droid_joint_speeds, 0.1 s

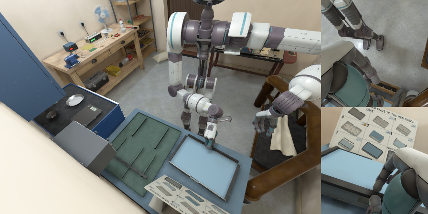R joints 16 1 -57 102 -45 -74 80, 530 200 43, 43 17 -89, 88 -29 37, 2, tips 25 42 133, 27 72 135, 9 56 79. L joints 83 88 -91 124 91 -77 -108, 413 464 209, 39 24 -89, 69 56 46, 25, tips 21 -35 153, 30 -81 155, 6 -81 155. Torso joints 564. Base. Camera 1038 142 992, -59 -33 -74, -38 92 -10

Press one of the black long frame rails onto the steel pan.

[-0.02, 0.03, -0.04, -0.06, -0.15, 0.10, 0.14, 1.00, 0.000, 0.000, 0.000, 0.000, 0.000, 0.000, 0.000, 0.000, 0.000, 0.00, 0.00, 0.00, 0.00, 0.00, 0.00, 0.01, 0.79, 0.000, 0.000, 0.000, 0.000, 0.000, 0.000, 0.000, 0.000, 0.000, 0.000, 0.000, 0.000, 0.00]
